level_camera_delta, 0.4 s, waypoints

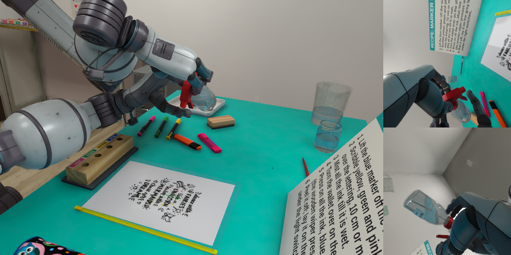R 11 247 735, 89 5 -46, 29 -83 47, 85, tips 21 5 153, 34 110 154, 9 110 154. L 3 213 706, 30 60 74, -93 0 38, 16, tips 21 -40 153, 33 -76 154, 9 -76 154. Base. Camera 450, 2 43 90, 100 -4 0

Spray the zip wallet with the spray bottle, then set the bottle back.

R478498512500500500501t500500500i500500500m500500500 L526497491501500500485t503467487i497516494m499517491 B500500500
